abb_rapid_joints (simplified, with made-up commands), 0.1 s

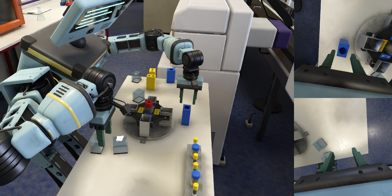R joints 130 76 -76 135 112 -106 63, 329 -319 196, 0 1 -100, -1 -100 -1, 55. L joints 127 16 -96 71 100 -90 -36, 591 79 127, 0 -1 -100, -100 1 0, 48. Torso joints 398. Base. Camera 575 -911 727, -15 84 -52, 98 18 1
T_ROB_R: MoveAbsJ [129.8,75.7,-75.8,135.2,111.7,-105.7,63.5], v10, fine, tool0;
T_ROB_R: g_MoveTo 55.4;
T_ROB_L: MoveAbsJ [126.8,16.0,-95.6,71.1,99.9,-89.7,-35.7], v10, fine, tool0;
T_ROB_L: g_MoveTo 48.4;
Set_torso [398.1];
Set_base [0.0,0.0,0.0];

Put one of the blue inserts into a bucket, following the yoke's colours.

T_ROB_L: MoveAbsJ [126.4,16.0,-95.8,71.3,99.3,-89.2,-35.6], v60, fine, tool0;
Set_base [-0.2,0.1,0.0];
